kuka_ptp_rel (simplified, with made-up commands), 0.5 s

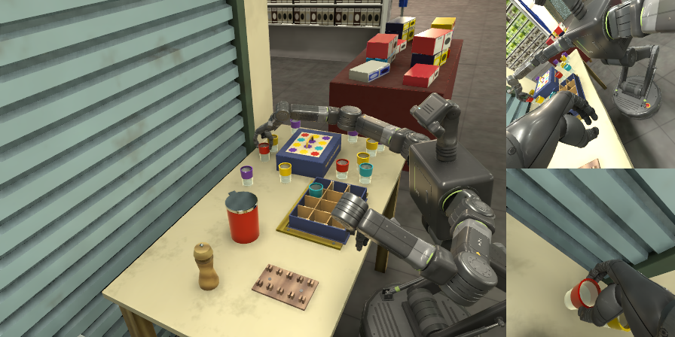R joints 108 52 -92 48 74 -65 28, 662 -550 80, 0 0 -100, 87 -49 0, 50, tips 15 14 124, 24 78 125, 6 79 125, -10 41 57, -21 40 52. L joints 118 62 -84 89 139 -108 -74, 402 296 192, 0 0 -100, 47 88 0, 10, tips 14 -35 124, 24 -59 125, 6 -59 125, -10 -40 66, -22 -39 60. Torso joints 195. Base. Camera 658 1107 970, 4 -85 -52, -100 1 -8

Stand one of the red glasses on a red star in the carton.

R: PTP_REL {A1 9.39, A2 -0.11, A3 -0.63, A4 4.02, A5 0.12, A6 -9.22, A7 -0.04}
R: GRIP(34.7)
R: SET_ring({ring_x 0.2, ring_y 0.9, ring_z -1.3})
L: PTP_REL {A1 0.02, A2 0.04, A3 0.02, A4 0.09, A5 0.02, A6 0.02, A7 0.06}
L: GRIP(9.8)
